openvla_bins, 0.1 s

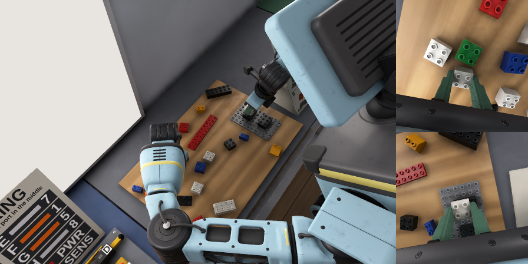R 186 -85 1180, -19 37 91, 62 -68 40, 31. L -82 126 1110, 6 56 83, 91 31 -27, 31. Base. Camera 1741, -6 -55 -83

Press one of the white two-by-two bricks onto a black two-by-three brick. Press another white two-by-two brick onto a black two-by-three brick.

127 129 130 128 128 128 3 128 128 128 128 128 128 0 128 128 128
